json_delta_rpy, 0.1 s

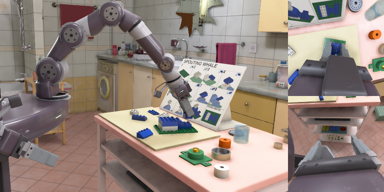R 274 -212 93, 42 70 -58, 87 -49 4, 94. L 569 359 84, 41 20 -89, 45 -89 0, 30. Base. Camera 692 -800 391, -25 94 -21, 96 26 2

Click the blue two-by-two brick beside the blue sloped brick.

{"left": {"position": {"x": -1.1, "y": -0.6, "z": -4.5}, "grip": 0.21}}
